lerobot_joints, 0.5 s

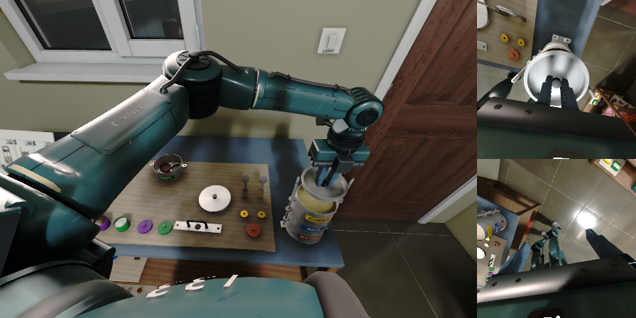R joints 140 92 -110 127 -71 114 -112, 281 -381 380, 0 1 -100, -48 -88 -1, 110. L joints 97 1 -104 70 102 -80 89, 492 -47 233, 0 0 -100, 37 -93 0, 17. Torso joints 480. Base. Head 23 43. Camera 106 32 614, 67 29 -68, 39 -92 0
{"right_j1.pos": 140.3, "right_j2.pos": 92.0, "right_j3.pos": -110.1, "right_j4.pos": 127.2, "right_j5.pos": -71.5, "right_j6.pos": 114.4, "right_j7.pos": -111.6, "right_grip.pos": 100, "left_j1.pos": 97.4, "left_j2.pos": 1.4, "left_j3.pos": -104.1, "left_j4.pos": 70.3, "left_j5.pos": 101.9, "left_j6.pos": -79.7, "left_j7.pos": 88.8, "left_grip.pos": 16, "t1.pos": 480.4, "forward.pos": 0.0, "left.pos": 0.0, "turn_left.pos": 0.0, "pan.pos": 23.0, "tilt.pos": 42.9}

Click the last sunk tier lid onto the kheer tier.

{"right_j1.pos": 140.3, "right_j2.pos": 92.0, "right_j3.pos": -110.1, "right_j4.pos": 127.3, "right_j5.pos": -71.5, "right_j6.pos": 114.4, "right_j7.pos": -111.6, "right_grip.pos": 100, "left_j1.pos": 93.9, "left_j2.pos": 1.0, "left_j3.pos": -105.5, "left_j4.pos": 69.8, "left_j5.pos": 99.2, "left_j6.pos": -77.0, "left_j7.pos": 88.7, "left_grip.pos": 0, "t1.pos": 480.4, "forward.pos": 0.0, "left.pos": 0.0, "turn_left.pos": 0.0, "pan.pos": 22.8, "tilt.pos": 42.9}
